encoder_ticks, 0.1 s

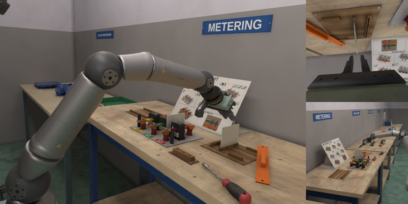R joints 40 29 38 79 -16 29 -2, 744 -133 145, 76 0 -65, 0 100 0, 21. Torso joints 362. Base. Camera -48 -696 385, 58 79 -21, 81 -59 4
2498,2376,2484,2949,1863,2376,2027,21,362,0,0,2048

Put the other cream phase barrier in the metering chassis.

2485,2388,2472,2951,1855,2361,2034,21,362,0,0,2048
